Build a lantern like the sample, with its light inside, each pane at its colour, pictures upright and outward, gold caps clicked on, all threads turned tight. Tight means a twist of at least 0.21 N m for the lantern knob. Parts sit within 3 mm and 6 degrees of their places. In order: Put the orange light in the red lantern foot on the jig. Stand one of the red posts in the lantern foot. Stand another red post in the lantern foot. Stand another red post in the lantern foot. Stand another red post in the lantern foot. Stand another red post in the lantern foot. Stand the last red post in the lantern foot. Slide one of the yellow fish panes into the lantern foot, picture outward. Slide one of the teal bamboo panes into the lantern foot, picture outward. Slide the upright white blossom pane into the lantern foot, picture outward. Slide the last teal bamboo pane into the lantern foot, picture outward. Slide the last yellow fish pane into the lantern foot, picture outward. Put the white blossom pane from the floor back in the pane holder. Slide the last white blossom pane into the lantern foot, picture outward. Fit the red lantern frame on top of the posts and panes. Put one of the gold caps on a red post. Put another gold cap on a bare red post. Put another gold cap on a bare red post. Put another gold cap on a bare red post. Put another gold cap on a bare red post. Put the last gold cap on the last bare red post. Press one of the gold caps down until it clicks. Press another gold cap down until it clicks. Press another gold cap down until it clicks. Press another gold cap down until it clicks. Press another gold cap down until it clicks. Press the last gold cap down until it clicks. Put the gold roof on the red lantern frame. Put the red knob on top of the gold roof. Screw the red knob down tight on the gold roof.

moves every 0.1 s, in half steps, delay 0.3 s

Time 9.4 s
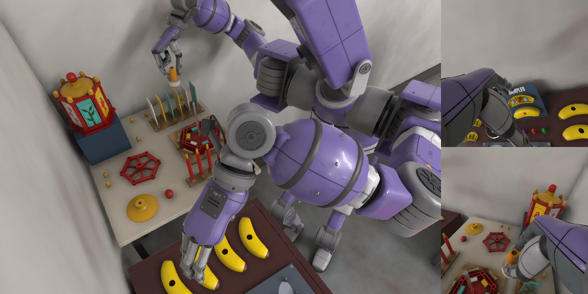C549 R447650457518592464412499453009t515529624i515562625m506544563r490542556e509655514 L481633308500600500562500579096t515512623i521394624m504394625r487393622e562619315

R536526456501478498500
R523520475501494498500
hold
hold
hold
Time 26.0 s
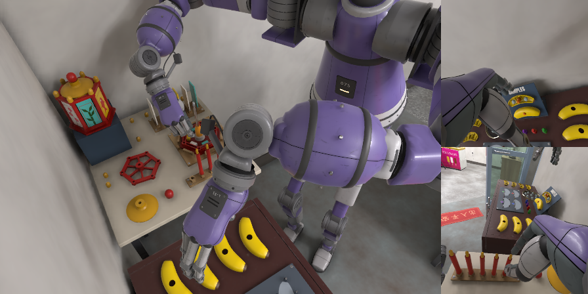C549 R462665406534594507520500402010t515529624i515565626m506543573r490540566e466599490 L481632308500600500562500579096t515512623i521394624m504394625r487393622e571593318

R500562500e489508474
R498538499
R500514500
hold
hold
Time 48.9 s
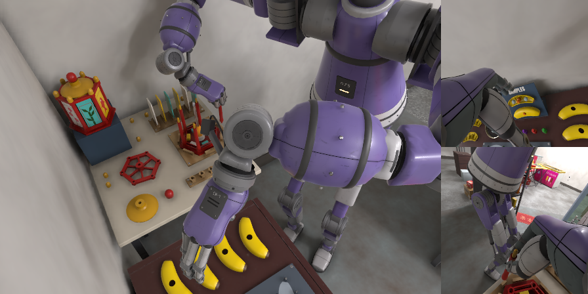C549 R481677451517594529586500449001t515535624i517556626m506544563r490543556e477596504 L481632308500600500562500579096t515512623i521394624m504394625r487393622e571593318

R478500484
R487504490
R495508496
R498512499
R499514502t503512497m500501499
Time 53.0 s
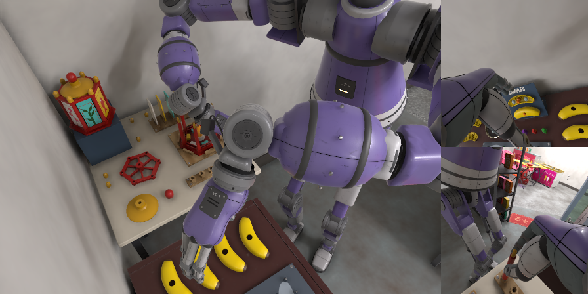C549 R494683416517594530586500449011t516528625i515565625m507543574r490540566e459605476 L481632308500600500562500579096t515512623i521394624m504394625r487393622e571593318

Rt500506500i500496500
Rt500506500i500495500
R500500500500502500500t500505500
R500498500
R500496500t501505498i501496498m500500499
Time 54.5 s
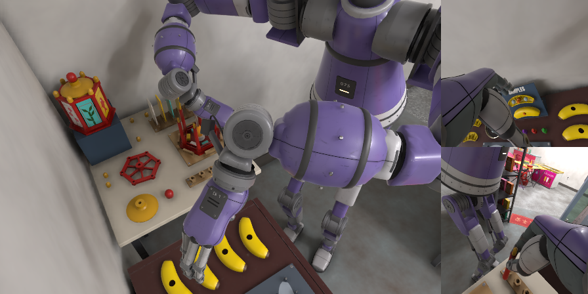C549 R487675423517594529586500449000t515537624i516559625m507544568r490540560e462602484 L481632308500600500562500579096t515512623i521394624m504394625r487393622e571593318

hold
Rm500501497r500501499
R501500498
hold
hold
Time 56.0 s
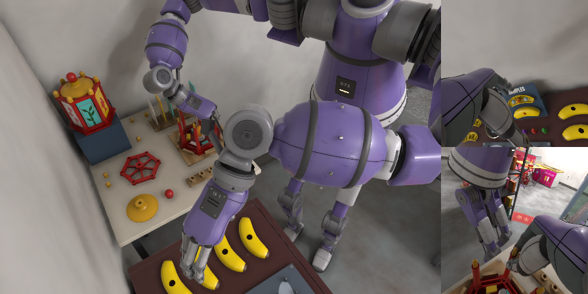C549 R475678432517594529586500449000t515537624i516559625m507545563r490542556e465601489 L481632308500600500562500579096t515512623i521394624m504394625r487393622e571593318

hold
hold
R500510500
R500516500t503511496r500501499
R500512500
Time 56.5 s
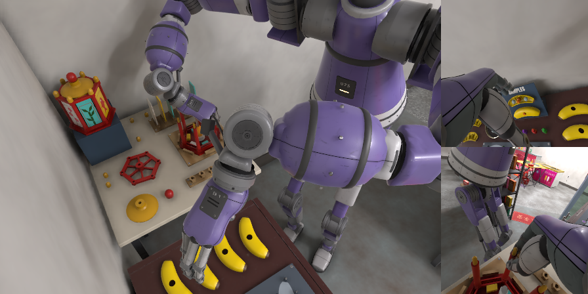C549 R475680432517594529586500449000t515537624i516559625m507545563r490542556e465601488 L481632308500600500562500579096t515512623i521394624m504394625r487393622e571593318

hold
hold
hold
hold
hold
hold
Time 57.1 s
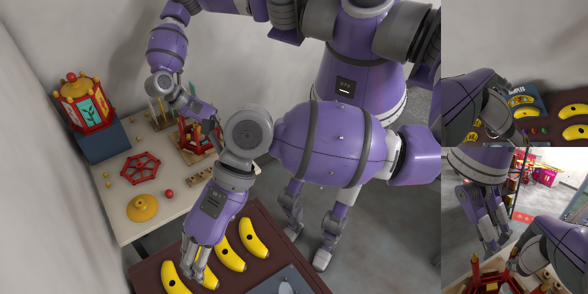C549 R475682432517594529586500449000t516537624i516559625m507545563r490543556e464602487 L481632308500600500562500579096t515512623i521394624m504394625r487393622e571593318

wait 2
Re504502502
Re503506503
hold
Re504502502
Rt501511496i502488496e504502502
R500502500500500500500e504504502
Re504510502
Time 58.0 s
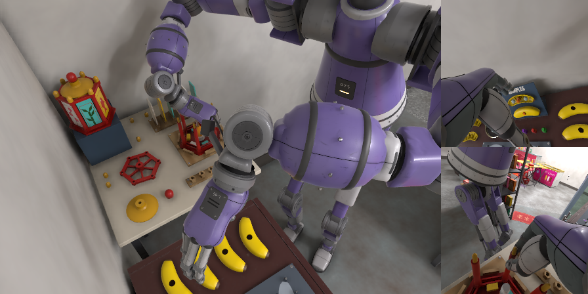C549 R475682432517594529586500449000t516537624i516559625m507545563r490543556e464602488 L481633308500600500562500579096t515512623i521394624m504394625r487393622e571594317

Re506514507
hold
Re506514507
hold
Re505514504
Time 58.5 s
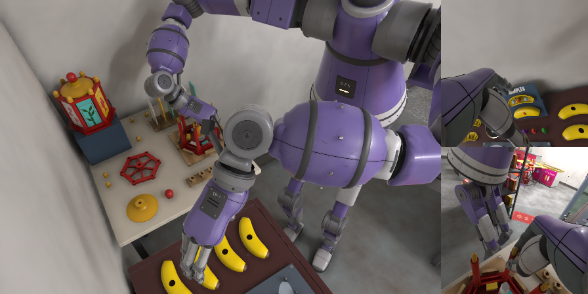C549 R475682432517594529586500449000t516537624i516559625m507545563r490543556e465604488 L481633308500600500562500579096t515512623i521394624m504394625r487393622e571593318

Re508518508
Re510524508
Re513532510
Re515534511
hold
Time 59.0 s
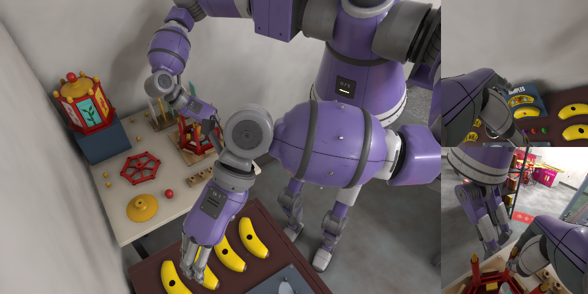C549 R475682432517594529586500449000t516537624i516559625m507545563r490543556e467608490 L481632308500600500562500579096t515512623i521394624m504394625r487393622e571593318

hold
hold
Re509524504
Re521550507
Re528564505
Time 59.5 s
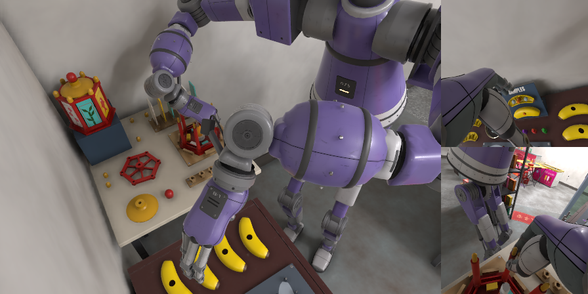C549 R475682432517594529586500449000t516537624i516559625m507545563r490543556e469614491 L481632308500600500562500579096t515512623i521394624m504394625r487393622e571593318

Re532570500
Re535572495
Re535572489
Re536568482
Re523546486
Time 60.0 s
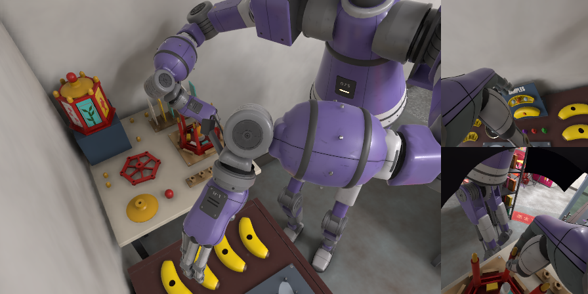C549 R475682432517594529586500449000t516537624i516559625m507545563r490543556e474626492 L481632308500600500562500579096t515512623i521394624m504394625r487393622e571593318

hold
hold
hold
hold
Rt500508498i501491497
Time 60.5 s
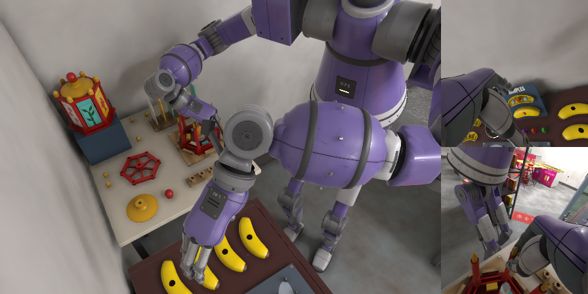C549 R475682432517594529586500449000t516537624i516559625m507545563r490543556e481640489 L481633308500600500562500579096t515512623i521394624m504394625r487393622e571593318

R500500500500498500500t500503499i500497499e492488503
Rt500499500i500501500e492486503
Rt500499500i500502500
R500498500t500499500i500502500e497492503
R500490500500502500500t501498500i500502500e491480507
R500470500t500494500i499504500m500500502r500499502e480456516
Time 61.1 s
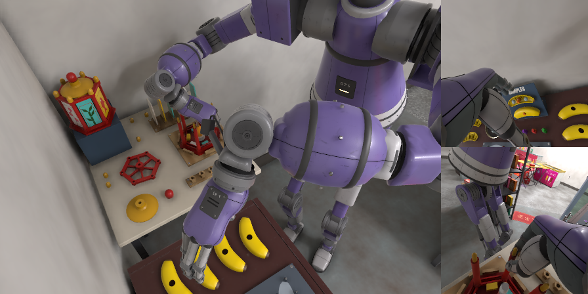C549 R475682432517594529587500450002t515535624i516560625m507545563r490543556e480638490 L481632308500600500562500579096t515512623i521394624m504394625r487393622e571593318

R500450500r500499505e471434518
R500440500m500499507r500499505e470424516
R500434500i500501500m499499504r500499505e473424513
R500432500m499499507r500499505e484446508
R500436500m499500505r500499504
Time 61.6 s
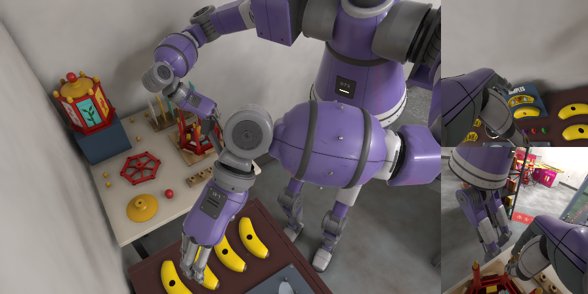C549 R475674432517594529586500449010t515530624i515564625m507545565r490542559e476629492 L481633308500600500562500579096t515512623i521394624m504394625r487393622e571593318

R500460500m500500505r500499503
Rr500499502
hold
hold
Rt500498500i500502500m500500501
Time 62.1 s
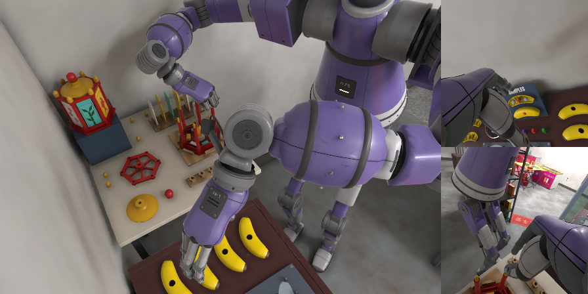C549 R475660432517594529586500449010t515529624i515565625m506543573r490541565e472617494 L481632308500600500562500579096t515512623i521394624m504394625r487393622e571593318

Rt499490502i500512502m499501512
Rt499476502i501525502m498513534
Rt500466499i504530500m499543547
Rt501469497i507527497m499557537
Ri507517496m502545516
Rm502526502
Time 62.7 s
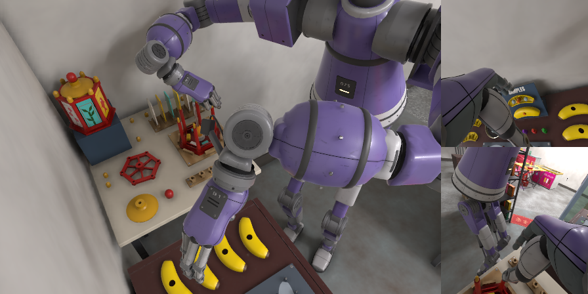C549 R475660432517594529586500449038t514513627i516584628m505548598r490540566e472617494 L481632308500600500562500579096t515512623i521394624m504394625r487393622e571593318

hold
Ri501503499
R497500501500502500500t500507501i501499500m500496500
R481500509497516501500t500512501i501494500m500490500
R464502520495534502500t500515501i500490500m500488500
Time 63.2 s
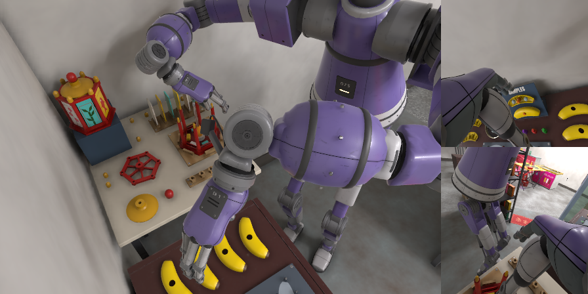C549 R475660432517594529586500449096t515488623i523602625m506605625r490540566e472617494 L481632308500600500562500579096t515512623i521394624m504394625r487393622e571593318

R451506529492550503500t500513500m500488500e548534535
R442506536491558505500t500512500i500492499m500488500e552528537
R438506539492560508500t500514500i500490500m500488500
R440506535494558508500t500514500i500489500m500488500
R440506535494560508500t500512500i500488500m500488500
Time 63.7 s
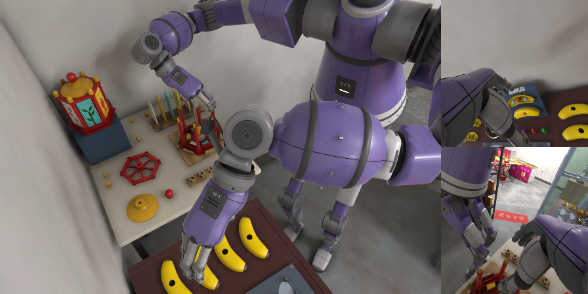C549 R467661437522596519568499427071t515505624i524592626m506591625r490540566e479623499 L481632308500600500562500579096t515512623i521394624m504394625r487393622e571593318

R440506535494560508500t500509500i500489500m500488500
R442506536496560509500t500509500i500488500m500488500
R442506534498560510500t500509500i500487500m500488500
R440506534498560510500t500503499i500497499m500498499
R441508532500558511500t501519494i499490497m500490496r500500498
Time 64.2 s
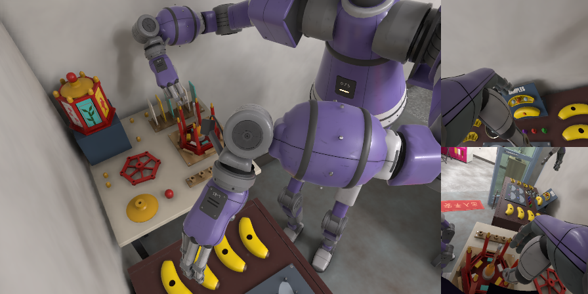C549 R450663446521598500519496402035t515523624i524574626m506572625r490540566e492632504 L481632308500600500562500579096t515512623i521394624m504394625r487393622e571593318

R443510533500558511500t500502500i500496500m500498500r500501500
R443510533502560512500t501509498i499494499m500495499r500500499e532514507
R446514531504560512500t502521491i498488496m499489496r500501498
R446520530504560512500t500497501i500501501m500500501r500500501
R447526528504560510500t500506498i500496499m500496499r500500499
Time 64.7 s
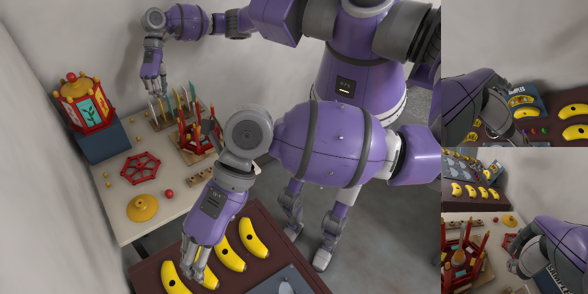C549 R434665455510599490464494407010t516536622i523562625m506561624r490540565e501638506 L481632308500600500562500579096t515512623i521394624m504394625r487393622e571593318

R451534523504558510500t499485505i502505502m501507503r500499502
R465538516505550509500t499490503i501503501
R482536508506540507500
R494522500505522504500m500502501
R499508497501508503500
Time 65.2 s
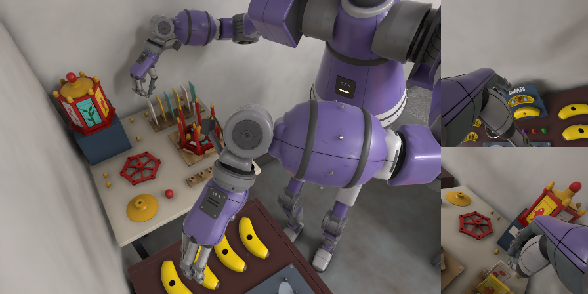C549 R420672463496600493421492439005t516539622i523559624m506558624r490540565e507643505 L481632308500600500562500579096t515512623i521394624m504394625r487393622e571593318

hold
hold
R501514498
R501528498
R500530500
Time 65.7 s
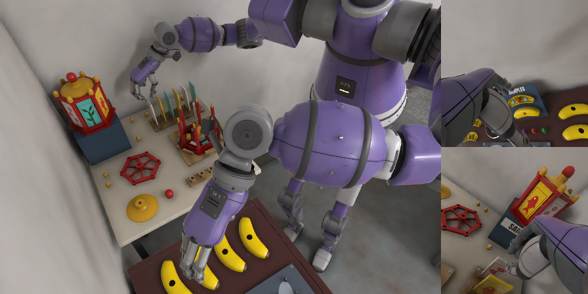C549 R418676464492600495413491451015t515532624i524561625m507562625r490540566e510646504 L481632308500600500562500579096t515512623i521394624m504394625r487393622e571593318

R500524500
R500514500
hold
hold
R500500500501498498500t500503500i500498500m500497500
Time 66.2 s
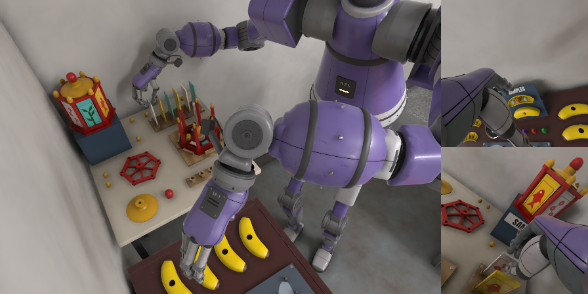C549 R418681464492600495413491451015t515532624i524561625m507562625r490540566e511648503 L481632308500600500562500579096t515512623i521394624m504394625r487393622e571593318

Rt500505500i500496500m500495500
Ri500496500m500495500
Rt500504500i500495500m500495500
R500500500500502500500t500504500i500495500m500495500
R500496500t500504500i500495500m500494500
R501480498t500501500i500495500
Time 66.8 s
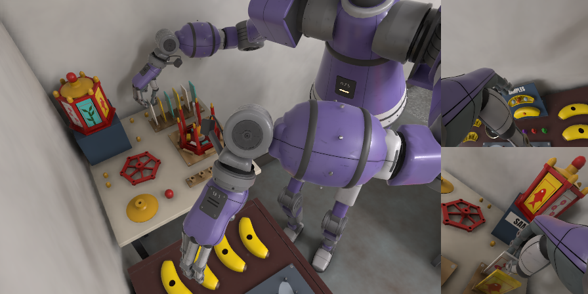C549 R418682464493600496414492450007t515536624i524558625m507558625r490540566e511648503 L481632308500600500562500579096t515512623i521394624m504394625r487393622e571593318

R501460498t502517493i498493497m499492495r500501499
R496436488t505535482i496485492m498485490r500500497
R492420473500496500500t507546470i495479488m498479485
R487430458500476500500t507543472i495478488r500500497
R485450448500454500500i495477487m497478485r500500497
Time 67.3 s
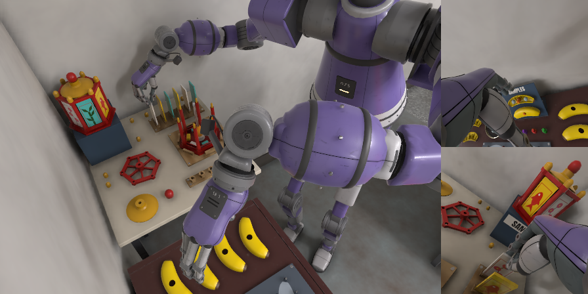C549 R418678464493600496413492451000t515538625i524553626m507552626r490540566e510647503 L481632308500600500562500579096t515512623i521394624m504394625r487393622e571593318

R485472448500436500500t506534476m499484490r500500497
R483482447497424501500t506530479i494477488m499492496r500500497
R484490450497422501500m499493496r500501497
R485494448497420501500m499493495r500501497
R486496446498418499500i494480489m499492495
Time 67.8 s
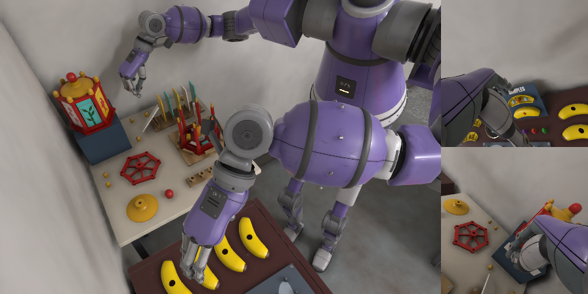C549 R415662453494600494432492427000t515553619i524552624m505539617r490540561e497638504 L481632308500600500562500579096t515512623i521394624m504394625r487393622e571593318

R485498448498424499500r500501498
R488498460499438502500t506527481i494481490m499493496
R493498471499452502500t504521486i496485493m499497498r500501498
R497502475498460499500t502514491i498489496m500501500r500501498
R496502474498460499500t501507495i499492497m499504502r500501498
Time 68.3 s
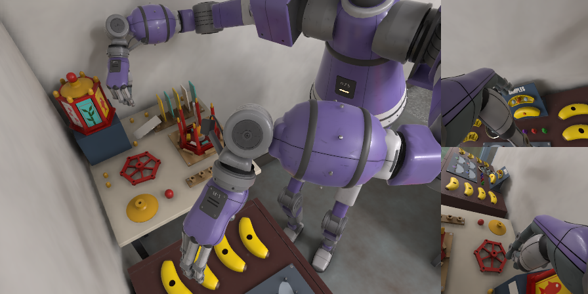C549 R411661438501600490499490400000t515554619i524550624m505539618r490541557e475623494 L481632308500600500562500579096t515512623i521394624m504394625r487393622e571593318

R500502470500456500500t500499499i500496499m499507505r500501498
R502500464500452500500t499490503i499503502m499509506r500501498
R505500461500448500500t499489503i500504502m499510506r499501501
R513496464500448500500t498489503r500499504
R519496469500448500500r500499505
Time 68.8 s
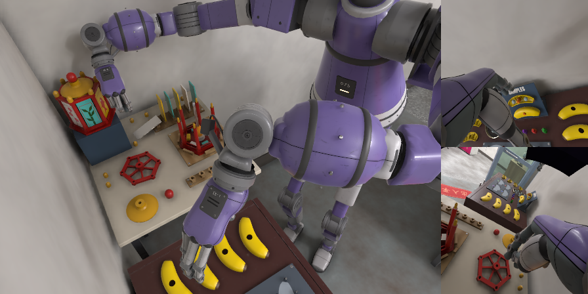C549 R410661431505599490540489409000t515554618i525549624m505541618r490543554e463618479 L481632308500600500562500579096t515512623i521394624m504394625r487393622e571593318

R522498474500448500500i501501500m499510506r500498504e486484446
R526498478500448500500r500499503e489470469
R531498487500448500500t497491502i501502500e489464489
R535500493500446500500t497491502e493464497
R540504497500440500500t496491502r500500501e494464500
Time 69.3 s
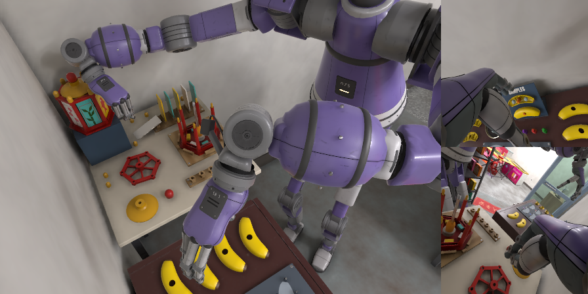C549 R414661423509599493578489438000t516551618i526552626m505541618r490542558e457617459 L481632308500600500562500579096t515512623i521394624m504394625r487393622e571593318

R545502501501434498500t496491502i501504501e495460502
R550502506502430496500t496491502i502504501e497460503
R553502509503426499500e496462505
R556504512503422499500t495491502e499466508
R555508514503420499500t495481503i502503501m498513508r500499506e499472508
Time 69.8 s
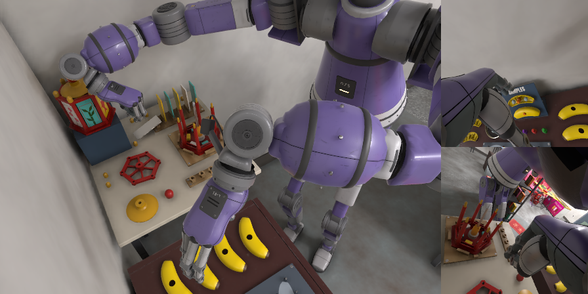C549 R424660420511599498599489488000t516549617i526551626m505540618r490542560e454607458 L481632308500600500562500579096t515512623i521394624m504394625r487393622e571593318

R554508512501420498500t495484503m498512508e501480509
R554510510501418498500t495486503i500502501e501486509
R556520511503428499500t499494502i499500500m500502501e501494507
R561538515503442499500i498498500m501500500
R554548512501462498500t502499502m502499500
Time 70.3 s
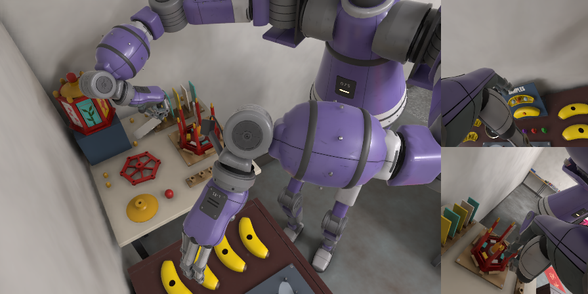C549 R437661423509599507586489550000t515540618i528553627m504548623r490541563e454599460 L481633308500600500562500579096t515512623i521394624m504394625r487393622e571593318

R537562509501482498500t502502501i498495499m501499499
R520552504t504521493i496488495m500490493r500500498
R506526500t506537482i493481490m499482488r500500497
Rt506538478i493481489m499481487r500500497
Rt504525487i495487493m500489493r500500497
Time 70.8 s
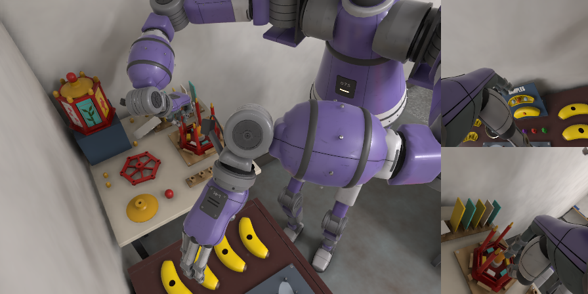C549 R452672426505599512548487587006t513530622i526551626m505551625r490541566e455601462 L481632308500600500562500579096t515512623i521394624m504394625r487393622e571593318

Rt502516492i497490495m498491495r500500497
R499486502t501513493i499492496m498493496r500500498
R496460505t500504498i502501500m498502500r500500501
R489438515500504500500t498491502i504512502m498513503r500500504
R481430529500512500500t497485503i502519504m498518504r500500505e508470538
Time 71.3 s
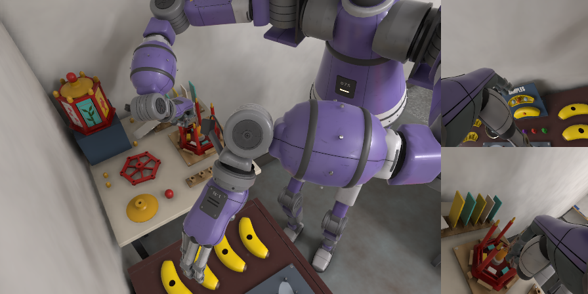C549 R453675427506599512548487587000t515544619i522547624m506545622r490541562e454602461 L481632308500600500562500579096t515512623i521394624m504394625r487393622e571593318

R476438538500526500500m499515504e510464543
R478462532500550500500t499492502i500506500e511480537
R484480524500570500500t501498502i498500499e511498535
R484486522500576500500
R484490524500578500500t501501501m501499499
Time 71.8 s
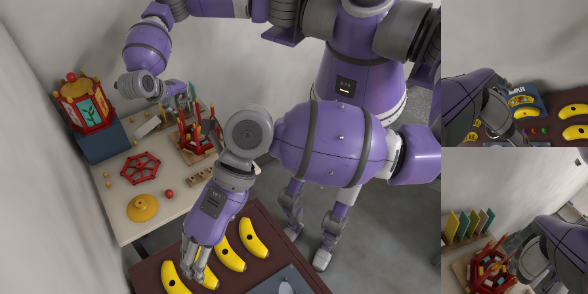C549 R450661432506599511557488581016t513532621i527564628m505562626r490541566e456596469 L481632308500600500562500579096t515512623i521394624m504394625r487393622e571593318

R484492524500576500500i499499499
R485492526499576502500t500501501
R485494526499576502500
R485496526500578500500
R485498526500578500500t501501501i500499500m500499500
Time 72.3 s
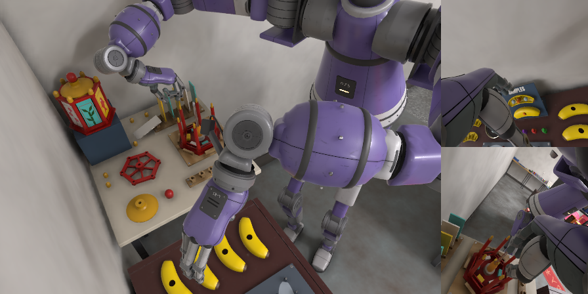C549 R445657438512599504596488526018t514530623i525563626m506563626r490541566e460596480 L481632308500600500562500579096t515512623i521394624m504394625r487393622e571593318

R485498526499578502500
R486498524499578502500e550516562
R486498524500576500500e551522558
R486500524500578500500e558526559
R486500524499578502500
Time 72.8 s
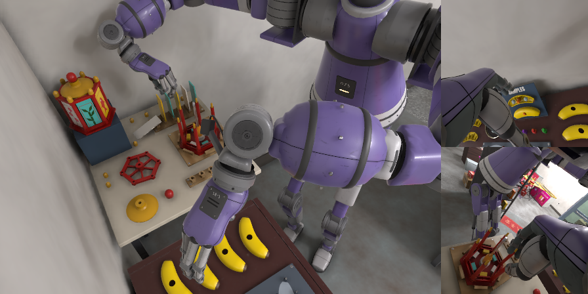C549 R441656445510599495589489455016t515531625i524562626m506562625r490541566e470599496 L481632308500600500562500579096t515512623i521394624m504394625r487393622e571593318

R486504524500576500500
R485506526502576501500
R486502524502578501500
R487504525500578500500
R486506522500576500500e563500531
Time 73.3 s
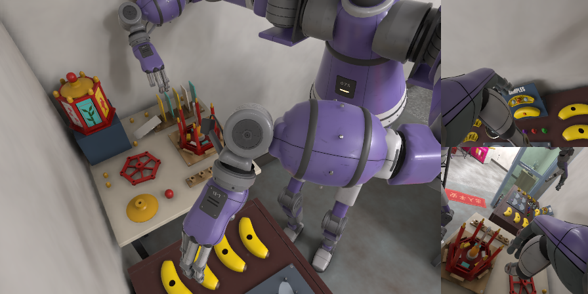C549 R437656451505599490537489408015t515531625i524562626m506562625r490541566e486604510 L481633308500600500562500579096t515512623i521394624m504394625r487393622e571593318

R484508522502580501500
R486508522502578501500
R487510521500576500500
R488512519500572500500e521448507
R489514517500564500500e512468503
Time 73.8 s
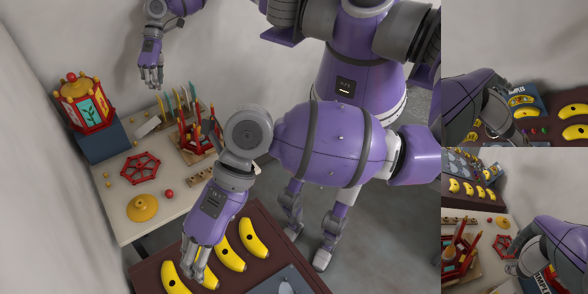C549 R433657458497600491466491406015t515531625i524562626m506562625r490541566e503603520 L481633308500600500562500579096t515512623i521394624m504394625r487393622e571593318

R484530524499552502500e504494502
R475550533499536502500e496516500
R478570532500522500500e484526496
R485580520e478532491
R494574508
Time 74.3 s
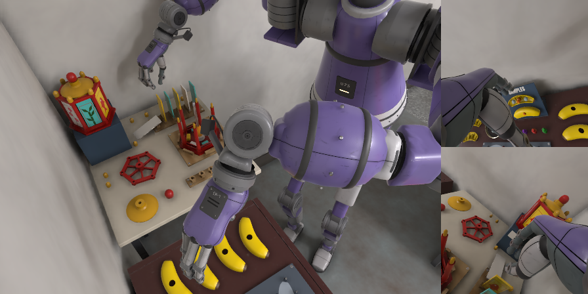C549 R429662463493600495419491442015t515531625i524562626m506562625r490541566e509594522 L481632308500600500562500579096t515512623i521394624m504394625r487393622e571593318

R498556504
R500530500
hold
hold
hold
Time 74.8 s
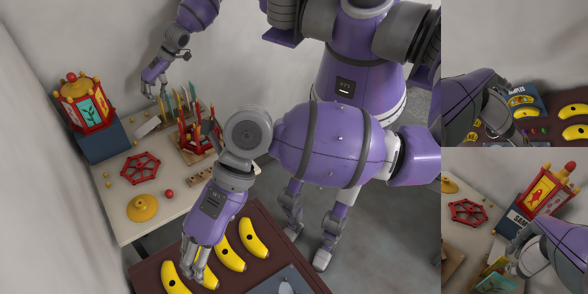C549 R426680468492600495414491450015t515531625i524562626m506562625r490541566e505600520 L481632308500600500562500579096t515512623i521394624m504394625r487393622e571593317

R500500500t500506500i500494500m501495500
R500500500500498500500
R500500500500500500500t500506500i500493500m500495500
Rt500506500i499493500m500495500
R500500500500502500500t500506500m500495500
R500496500t500501500i499497499m500495500
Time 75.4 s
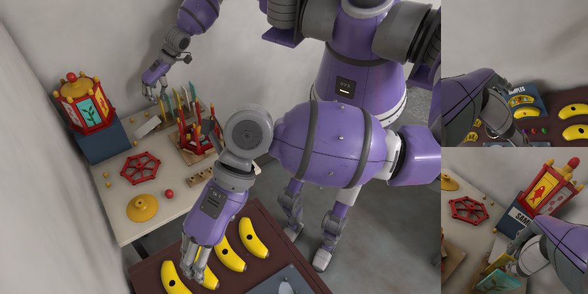C549 R426682468492600495414491450008t515535625i524557626m507558625r490541566e504601520 L481632308500600500562500579096t515512623i521394624m504394625r487393622e571593317

R500482500t502520492i497489495m499492495r500500499
R500466500501496498500t505538480i495481491m498485490r500500497
R500462496501482498500t508550467i494477487m498481486e492462499
R496468490500466500500r500500497e490474498
R491472485499456502500i492476487m497478486r500500497e491506496
